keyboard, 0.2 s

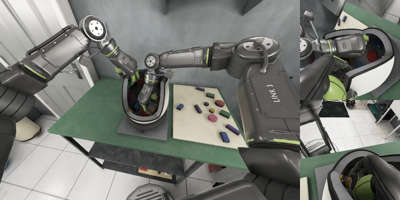R 18 373 332, 36 93 -3, -76 28 -59, 13, tips 16 28 124, 15 66 125, 7 45 62, -10 43 56, -22 42 51. L -104 257 416, -12 91 40, -95 -22 23, 26, tips 10 -23 123, 25 -64 126, 3 -63 126, -10 -43 56, -22 -41 51. Base. Camera 506, 0 68 73, 100 0 0

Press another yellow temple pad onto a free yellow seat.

R> d2 f2 s3 x13 L> x15
